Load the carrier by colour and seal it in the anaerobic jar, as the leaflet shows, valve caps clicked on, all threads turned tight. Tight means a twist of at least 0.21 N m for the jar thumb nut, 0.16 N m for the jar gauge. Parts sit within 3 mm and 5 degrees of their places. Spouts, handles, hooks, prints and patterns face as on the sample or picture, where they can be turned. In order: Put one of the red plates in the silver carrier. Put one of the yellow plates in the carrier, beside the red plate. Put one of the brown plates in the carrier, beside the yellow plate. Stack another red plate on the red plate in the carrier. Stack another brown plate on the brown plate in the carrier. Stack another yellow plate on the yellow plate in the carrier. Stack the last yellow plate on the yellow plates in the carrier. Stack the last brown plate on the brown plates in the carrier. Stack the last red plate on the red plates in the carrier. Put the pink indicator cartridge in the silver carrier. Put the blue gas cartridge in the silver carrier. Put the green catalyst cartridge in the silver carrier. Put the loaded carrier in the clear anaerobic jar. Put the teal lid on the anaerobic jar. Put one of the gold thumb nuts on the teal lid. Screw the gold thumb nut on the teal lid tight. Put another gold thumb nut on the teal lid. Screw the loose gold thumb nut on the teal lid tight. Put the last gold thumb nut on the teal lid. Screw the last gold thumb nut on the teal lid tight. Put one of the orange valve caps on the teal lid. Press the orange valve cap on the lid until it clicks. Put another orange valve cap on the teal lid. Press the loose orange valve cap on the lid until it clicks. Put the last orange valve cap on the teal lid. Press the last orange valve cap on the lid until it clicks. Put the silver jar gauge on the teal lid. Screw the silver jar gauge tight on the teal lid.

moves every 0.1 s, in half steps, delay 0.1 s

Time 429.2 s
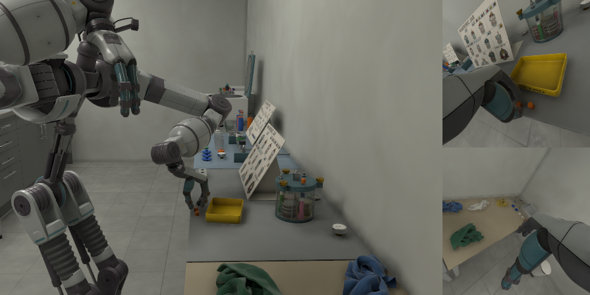C514 R443529474499600500552501414119t521486652i530630654m506630655e348516426 L476647608501600501425501434024t521464653i533420654m509419655e493567691

L498516502
hold
hold
hold
L502502500
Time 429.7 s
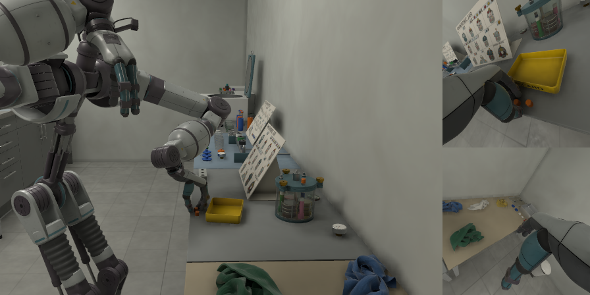C514 R443529474499600500552501414119t521486652i530630654m506630655e348516426 L475649608501600500425501434024t521464653i533420654m509419655e493567691

L500500500m500502500
Lt500496500i500503501m500505500
L500500500m500505500
Lt500495500i500504500m500506500
Lt500496500i500506500m500506500
Lt500496500i500506500m500506500
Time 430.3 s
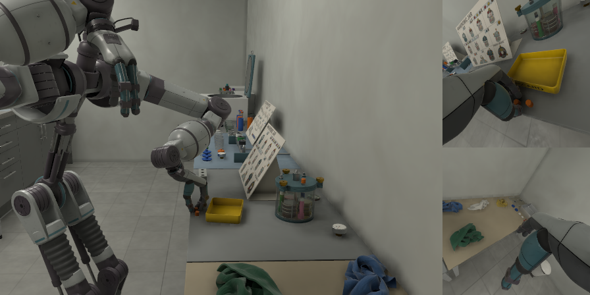C514 R443529474499600500552501414119t521486652i530630654m506630655e348516426 L475649608501600501425501434014t521459653i534424655m509427655e493567691

Lt500496500i500505500m500506500
Lt500498500i500506500m500503500
Lt500501500i500506500m500500499
Li500506500
Lt500494499i500502499m500504499
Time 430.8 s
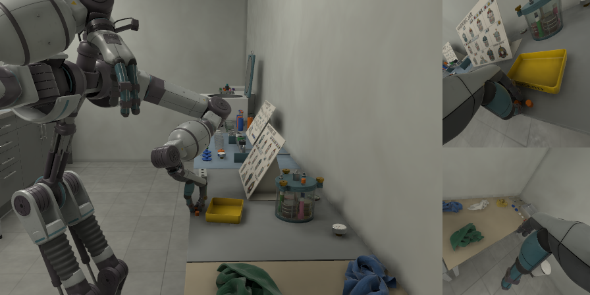C514 R443529474499600500552501414119t521486652i530630654m506630655e348516426 L476649608501600501425501434008t521460654i534432656m509430655e493567691

Lt501488497i499502498m499506498
Lt501491498i499500499m500504499
Lt501491498i499502499m500504499
Li499504498m500505498
Lt500491497
